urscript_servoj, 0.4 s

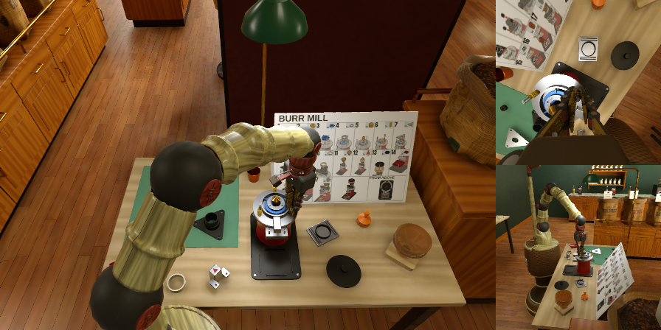R joints 69 9 27 89 0 56 19, 238 -525 218, 0 0 -100, -100 -4 0, 11. Torso joints 144. Base. Camera -230 -119 1084, 59 -31 -75, -47 -88 -1
servoj([1.1961, 0.1487, 0.4663, 1.5525, 0.0013, 0.9724, 0.3371])
rq_move(234)
set_torso([0.144])
set_base([0.000, 0.000, 0.0000])

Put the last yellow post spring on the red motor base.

servoj([1.1961, 0.1547, 0.4761, 1.5574, 0.0019, 0.9511, 0.3368])
rq_move(254)
